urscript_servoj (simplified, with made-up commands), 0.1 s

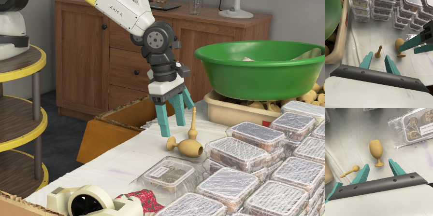R joints -18 70 -5 54 -1 47 20, 797 62 806, 17 10 -98, -7 -99 -12, 68. L joints 20 50 12 105 -17 -15 -15, 758 199 822, 67 -17 -73, -24 -97 0, 44. Camera 1452 -1201 1352, -45 83 -33, 87 50 5
right: servoj([-0.3067, 1.2144, -0.0949, 0.9480, -0.0135, 0.8238, 0.3565])
right: rq_move(96)
left: servoj([0.3547, 0.8667, 0.2102, 1.8291, -0.2994, -0.2550, -0.2654])
left: rq_move(154)

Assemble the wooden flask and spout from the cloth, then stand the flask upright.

right: servoj([-0.3072, 1.2200, -0.0950, 0.9426, -0.0135, 0.8239, 0.3572])
left: servoj([0.3538, 0.8705, 0.2099, 1.8249, -0.2995, -0.2544, -0.2655])
